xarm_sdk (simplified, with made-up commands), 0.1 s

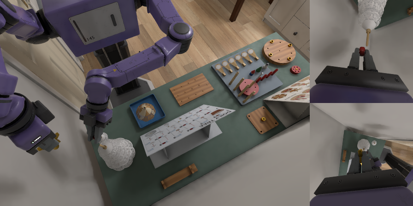R 600 -205 588, 9 -18 -98, -89 -47 0, 10. L 557 -170 367, 51 -48 -71, 69 73 0, 17. Camera 768 14 973, -38 10 -92, 39 92 -6
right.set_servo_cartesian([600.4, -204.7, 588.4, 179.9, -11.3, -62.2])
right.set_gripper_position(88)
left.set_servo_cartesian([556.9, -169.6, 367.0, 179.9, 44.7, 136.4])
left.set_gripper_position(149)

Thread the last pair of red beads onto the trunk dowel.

right.set_servo_cartesian([600.6, -204.7, 588.3, 179.8, -11.3, -62.2])
right.set_gripper_position(1)
left.set_servo_cartesian([579.2, -171.8, 366.8, 180.3, 45.0, 135.3])
left.set_gripper_position(4)
